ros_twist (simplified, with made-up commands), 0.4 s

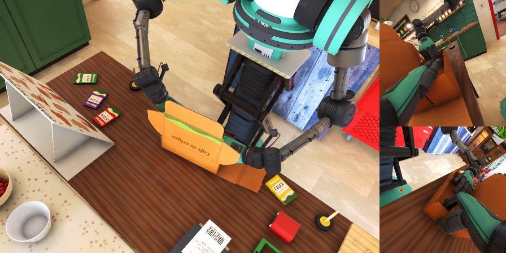R 425 -79 923, 5 1 -100, -30 96 0, 9, tips 18 33 124, 23 57 124, 6 56 123, -10 43 53, -22 42 50. L 390 84 891, -6 -45 -89, -24 87 -42, 28, tips 50 -106 74, 27 -144 96, 4 -153 102, -18 -145 97, -40 -125 83. Base. Camera 913 310 1750, -50 -34 -80, -63 78 6

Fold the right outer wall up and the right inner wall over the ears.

right_twist: {linear: {x: 0.008, y: 0.026, z: 0.066}, angular: {x: -0.01, y: -0.11, z: 0.05}}
right_gripper: {position: 0.000}
right_thumb: {thumb_x: 0.000, thumb_y: 0.000, thumb_z: 0.000}
right_index: {index_x: -0.001, index_y: -0.005, index_z: 0.000}
right_middle: {middle_x: 0.000, middle_y: 0.000, middle_z: 0.000}
right_ring: {ring_x: 0.000, ring_y: 0.000, ring_z: 0.000}
right_little: {little_x: 0.000, little_y: 0.000, little_z: 0.000}
left_twist: {linear: {x: 0.010, y: 0.003, z: 0.023}, angular: {x: 0.03, y: 0.00, z: 0.00}}
left_gripper: {position: 0.030}
left_thumb: {thumb_x: 0.004, thumb_y: 0.002, thumb_z: -0.001}
left_index: {index_x: 0.000, index_y: 0.000, index_z: 0.000}
left_middle: {middle_x: 0.000, middle_y: 0.000, middle_z: 0.000}
left_ring: {ring_x: 0.000, ring_y: 0.000, ring_z: 0.000}
left_little: {little_x: 0.000, little_y: 0.000, little_z: 0.000}
cmd_vel: {linear: {x: 0.001, y: -0.001}, angular: {z: -0.002}}
